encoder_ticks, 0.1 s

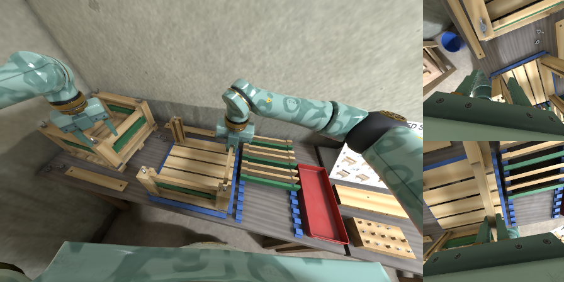R joints 81 21 -83 101 -141 116 49, 428 -51 1023, 0 0 -100, -17 -99 0, 12. L joints 93 74 -87 111 127 -112 -65, 409 382 1082, 0 0 -100, 66 -75 0, 66. Torso joints 402. Base. Camera 122 4 1434, 64 3 -77, 5 -100 0
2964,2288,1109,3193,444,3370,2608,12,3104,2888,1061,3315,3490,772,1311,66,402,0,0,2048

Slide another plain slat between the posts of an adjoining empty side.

2962,2289,1108,3194,442,3368,2609,0,3104,2888,1061,3315,3490,772,1311,66,402,0,0,2048
